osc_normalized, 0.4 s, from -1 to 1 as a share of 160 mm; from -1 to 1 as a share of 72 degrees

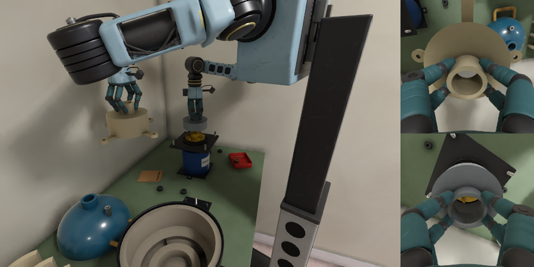R 410 -64 294, 1 0 -100, -74 67 0, 35, tips 19 -25 130, 19 26 131, -19 27 131, -19 -26 130. L 465 245 396, 0 0 -100, -17 99 0, 30, tips 18 23 130, 19 -23 130, -19 -24 130, -19 24 130. Base. Camera -152 631 594, 56 -73 -40, -80 -61 -1

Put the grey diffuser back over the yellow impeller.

[0.009, 0.005, -0.229, 0.000, 0.000, 0.000, 0.65, 0.000, 0.000, 0.000, 0.000, 0.000, 0.000, 0.000, 0.000, 0.000, 0.000, 0.000, 0.000, 0.000, 0.000, 0.000, 0.000, 0.000, 0.000, 0.74, 0.000, 0.000, 0.000, 0.000, 0.000, 0.000, 0.000, 0.000, 0.000, 0.000, 0.000, 0.000, 0.000, 0.000, 0.000]
